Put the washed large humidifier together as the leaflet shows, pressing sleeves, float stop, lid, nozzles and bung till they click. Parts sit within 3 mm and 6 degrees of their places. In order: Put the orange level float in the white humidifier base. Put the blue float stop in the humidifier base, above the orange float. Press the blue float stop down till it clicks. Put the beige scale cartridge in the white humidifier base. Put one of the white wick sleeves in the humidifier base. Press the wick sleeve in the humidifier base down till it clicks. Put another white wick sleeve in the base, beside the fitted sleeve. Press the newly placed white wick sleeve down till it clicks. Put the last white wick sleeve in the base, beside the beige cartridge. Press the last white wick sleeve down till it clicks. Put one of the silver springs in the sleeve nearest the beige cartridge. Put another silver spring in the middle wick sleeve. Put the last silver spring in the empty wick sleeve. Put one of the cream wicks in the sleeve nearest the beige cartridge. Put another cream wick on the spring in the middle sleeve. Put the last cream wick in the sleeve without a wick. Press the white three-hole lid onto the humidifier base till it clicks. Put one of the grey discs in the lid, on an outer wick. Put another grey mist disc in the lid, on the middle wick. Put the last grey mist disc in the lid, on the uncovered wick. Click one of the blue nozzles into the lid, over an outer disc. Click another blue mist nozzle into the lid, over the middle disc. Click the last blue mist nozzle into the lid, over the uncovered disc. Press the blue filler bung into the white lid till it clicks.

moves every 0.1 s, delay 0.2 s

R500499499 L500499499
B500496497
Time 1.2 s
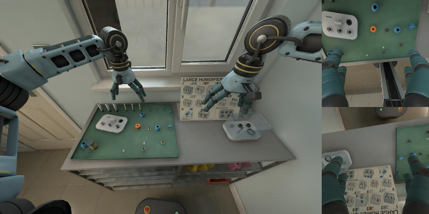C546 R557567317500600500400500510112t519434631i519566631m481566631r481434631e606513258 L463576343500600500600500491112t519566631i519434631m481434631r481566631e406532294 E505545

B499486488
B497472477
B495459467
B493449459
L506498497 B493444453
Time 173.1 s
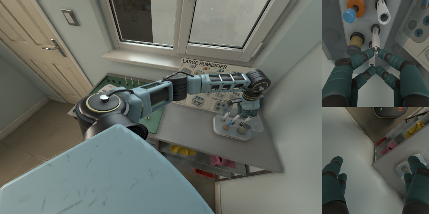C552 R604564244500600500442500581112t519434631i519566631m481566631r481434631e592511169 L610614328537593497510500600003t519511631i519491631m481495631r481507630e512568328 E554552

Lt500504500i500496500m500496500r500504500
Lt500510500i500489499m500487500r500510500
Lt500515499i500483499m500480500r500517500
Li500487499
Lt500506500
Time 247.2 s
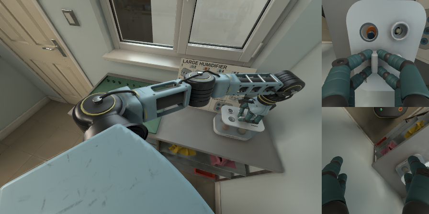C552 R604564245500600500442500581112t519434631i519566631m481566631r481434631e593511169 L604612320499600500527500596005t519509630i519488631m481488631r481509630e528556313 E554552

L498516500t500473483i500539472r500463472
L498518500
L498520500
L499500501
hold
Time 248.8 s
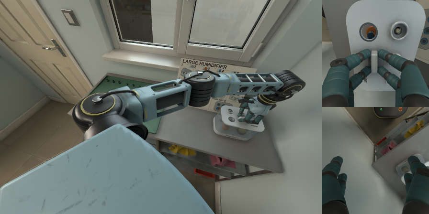C552 R604564245500600500442500581112t519434631i519566631m481566631r481434631e592511169 L603612320499600500527500596011t519512630i519485631m481485631r481512630e527556313 E554552

R498500500 L496477500i500492500m500491500
L488471502499503499500m500498500r500504500
L477472505499507498500t500501500
L462480509498513496500
L449489512498518495500
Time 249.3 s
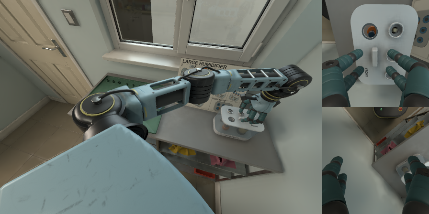C552 R604564244500600500442500581112t519434631i519566631m481566631r481434631e592511169 L602606320499600500528500596042t519529631i519470631m481470631r481529631e526554315 E554552

L440495513497522495500
L437498513496523495500
L437499513495524495500
L437499513495524495500
L438499514495524496500
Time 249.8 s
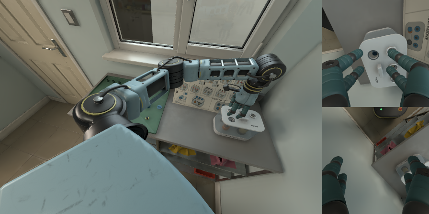C552 R604564244499600500442500581112t519434631i519566631m481566631r481434631e592511168 L584600324506600497550499586043t519530631i519470631m481470631r481530631e505558336 E554552

L437499514494524496500
L438500515494524497500
L438500515494525497500
L438499515494525497500
L438499515493524497500
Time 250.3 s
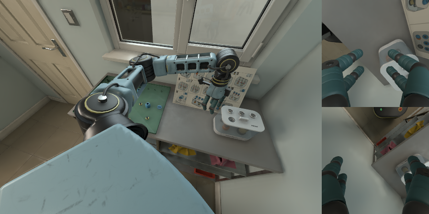C552 R604564244499600500442500581112t519434631i519566631m481566631r481434631e592511169 L559600330512599488576499565043t519530631i519470631m481470631r481530631e478560347 E554552

L438499515493524498500
L438499516493524499500
L438499516492524499500
L439499516492524499500
L439499516492524499500
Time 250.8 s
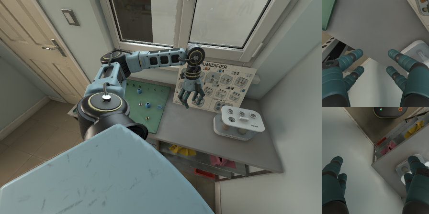C552 R604564245500600500442500581112t519434631i519566631m481566631r481434631e593511169 L534600336510596475594499535043t519530631i519470631m481470631r481530631e453556346 E554552

L439499516493525500500
L439499517493525500500
L439499517493524501500
L439499517492524501500
L439499516492524502500
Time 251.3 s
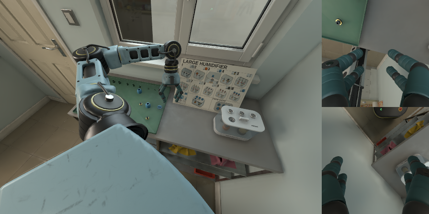C552 R605564245500600500442500581112t519434631i519566631m481566631r481434631e593511169 L509600343501593464600500501043t519530631i519470631m481470631r481530631e435549340 E554552

L439502515493524503500
L440505513493524503500
L441511510493524503500
L442516506494524504500
L443525500495520504500
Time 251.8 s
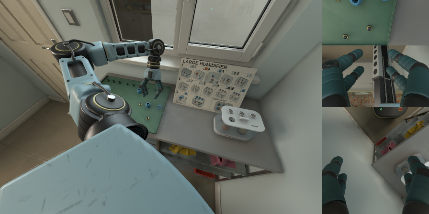C552 R605564245500600500442500581112t519434631i519566631m481566631r481434631e593511169 L484600350486589456595500468043t519530631i519470631m481470631r481530631e427543334 E554552

L445533494497515503500e486490486
L450541487
L457546482
L466547478
L474544478
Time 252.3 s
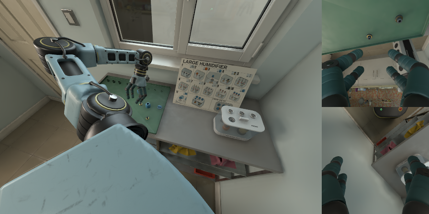C552 R605565245500600500442500581112t519434631i519566631m481566631r481434631e593511169 L461611350471585456584500445043t519530631i519470631m481470631r481530631e421539329 E554552

L483534481
L489524486
L495513492
L497506495
hold
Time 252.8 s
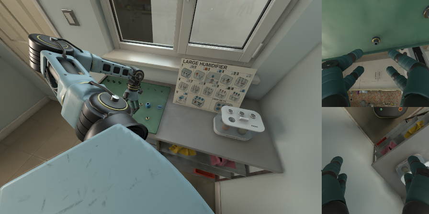C552 R605565245500600500442500581112t519434631i519566631m481566631r481434631e593511169 L450628343470585456583500444043t519530631i519470631m481470631r481530631e419537327 E554552

hold
L500499499
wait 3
L502499498
hold
hold
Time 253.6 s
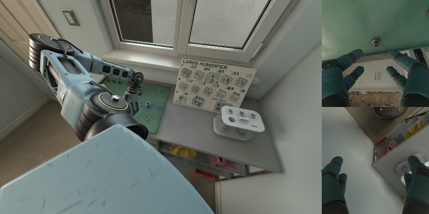C552 R605565245500600500442500581112t519434631i519566631m481566631r481434631e593511169 L450630342470585456583500444043t519530631i519470631m481470631r481530631e419537327 E554552

hold
hold
L496506492t500495500i500505500m500505500r500495500
L492512486
L489519483t500495500i500505500r500495500
L490522484t500495500i500505500m500504500r500495500
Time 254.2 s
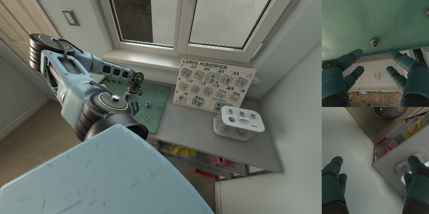C552 R605565245500600500442500581112t519434631i519566631m481566631r481434631e593511169 L450630342470585456583500444041t519529631i519471631m481471631r481529631e419537327 E554552

L493521489t500495500i500505500m500504500r500495500
L496517494t500495500i500505500m500504500r500495500
L498510497t500495500i500505500m500504500r500495500
L499505499500500499500t500495500i500505500m500504500r500495500
L500502499t500495500i500505500m500504500r500495500
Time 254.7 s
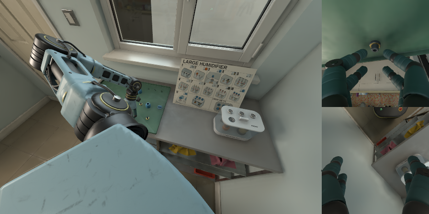C552 R605565245500600500442500581112t519434631i519566631m481566631r481434631e593511169 L447639336470585456583500444025t519520631i519479631m481477631r481521631e420538328 E554552

L500501499t500495500i500505500m500504500r500495500
Lt500495500i500505500m500504500r500495500
Lt500495500i500505500m500504500r500495500
Lt500499500i500499500m500504500r500495500
Lt500501499i500500499m500504500r500495500
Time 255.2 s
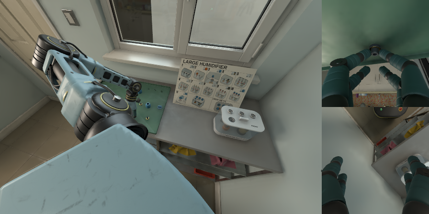C552 R605565245500600500442500581112t519434631i519566631m481566631r481434631e593511169 L446640336471585456583500444011t519513631i519485631m481483631r481514631e420538328 E554552

Lm500504500r500495500
Li500501500m500504500r500495500
Lm500504500r500495500
Lt500501500i500499500m500504500r500497500
Lm500504500
